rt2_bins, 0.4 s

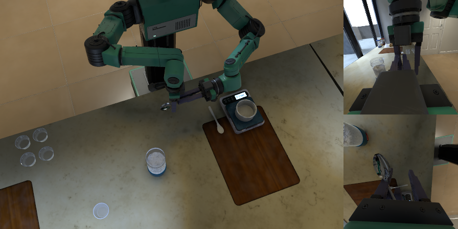R 469 -116 181, 1 -2 -100, -97 26 -1, 45. L 487 -95 236, 4 -100 0, -100 -4 -2, 9. Camera 1028 -318 1363, -40 14 -91, 33 94 0

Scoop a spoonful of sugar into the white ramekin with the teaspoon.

0 128 124 128 127 129 168 102 128 128 128 128 128 128 255
